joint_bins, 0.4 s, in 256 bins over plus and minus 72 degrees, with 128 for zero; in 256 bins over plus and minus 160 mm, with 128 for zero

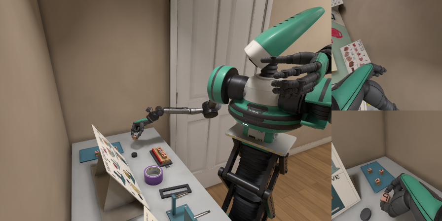R joints -35 22 53 106 44 -44 49, 280 -636 98, 59 16 -79, 27 -96 1, 10, tips 15 29 124, 15 63 125, 7 45 62, -11 42 56, -22 42 51. L joints 74 62 -25 135 -119 74 -40, 426 130 635, 54 -84 -9, -82 -55 18, 96, tips 15 12 123, 21 -106 124, 4 -106 125, -13 -107 122, -28 -104 102. Torso joints 355. Base. Camera 929 277 718, -66 -65 -38, -70 72 -1

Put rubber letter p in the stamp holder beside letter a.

110 134 131 123 193 127 61 0 128 128 128 128 128 128 128 128 128 128 128 128 128 128 128 128 128 128 128 128 128 128 255 128 128 128 128 128 128 128 128 128 128 128 128 128 128 128 127 128 128 128
